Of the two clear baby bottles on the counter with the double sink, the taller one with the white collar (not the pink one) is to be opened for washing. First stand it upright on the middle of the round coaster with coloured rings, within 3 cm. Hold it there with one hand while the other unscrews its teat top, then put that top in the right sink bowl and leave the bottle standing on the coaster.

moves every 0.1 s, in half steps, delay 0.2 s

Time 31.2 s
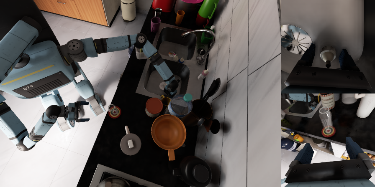C567 R423715309587547514516500401094e313754265 L566786369500600500561500421070e502692429

L499438502499500497505
L497420501498500493500
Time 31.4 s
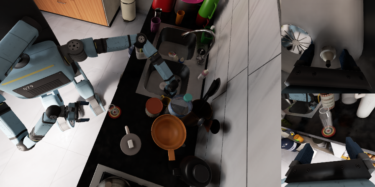C567 R423715309587547514516500401094e313754265 L566785369500600500561500421074e502692429

L496412501498500487505
L494410500497500482500
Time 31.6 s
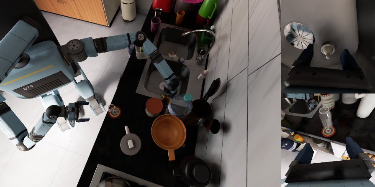C567 R423715309587547514516500401094e313754265 L566778369501600500561499421079e501690433

L493408502494500479503
L491408501493500475500
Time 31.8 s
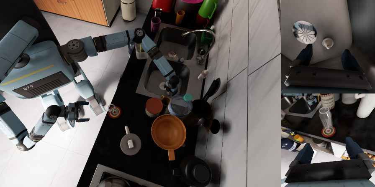C567 R423715309587547514516500401094e313754265 L565768369506600499561495421084e499688439

L491410501494500473503
L491412501496500473500
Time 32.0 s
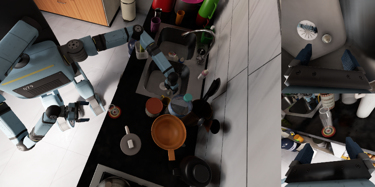C567 R423715309587547514516500401094e313754265 L565758369514599497560489421087e496688445

L492418499495500475500e478506535
L494428500494500479500e481508527
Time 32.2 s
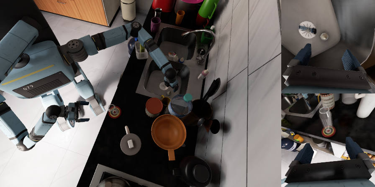C567 R423715309587547514516500401094e313754265 L564748369525597495559481421090e494687451

L495436503495500482504e484508524
L495446503497500484500
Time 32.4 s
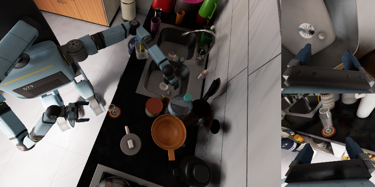C567 R423715309587547514516500401094e313754265 L562738369534594493557474422090e491688455

L496464501497500489500
L498486499
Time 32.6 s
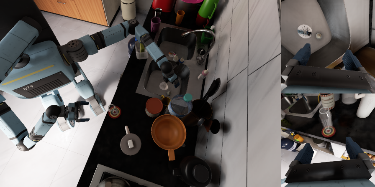C567 R423715309587547514516500401094e313754265 L562730369541591491554468422094e489689458

hold
L501500498
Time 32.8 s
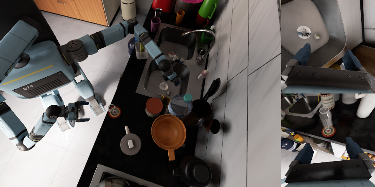C567 R423715309587547514516500401094e313754265 L561726370546589491553465423094e489689460

hold
L500500500
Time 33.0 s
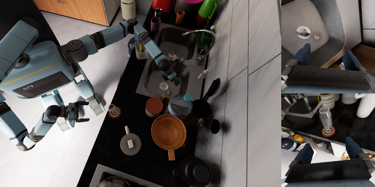C567 R423715309587547514516500401094e313754265 L561726370546588490553464423094e488689460

hold
hold
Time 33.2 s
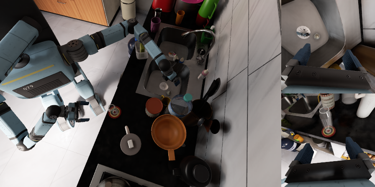C567 R423715309587547514516500401094e313754265 L561726369546588490553464423094e489689459

hold
hold
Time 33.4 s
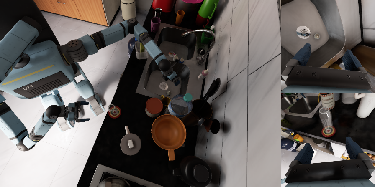C567 R423715309587547514516500401094e313754265 L561726369546588490553464423094e489689460

hold
hold
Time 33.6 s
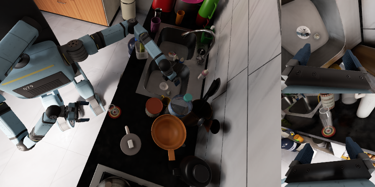C567 R423715309587547514516500401094e313754265 L561726369546588490553464423094e489689460

hold
hold
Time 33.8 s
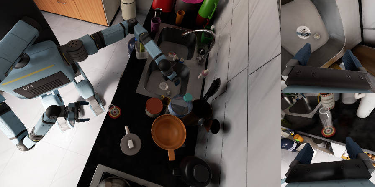C567 R423715309587547514516500401094e313754265 L561726369546588490553464423094e489689460

done
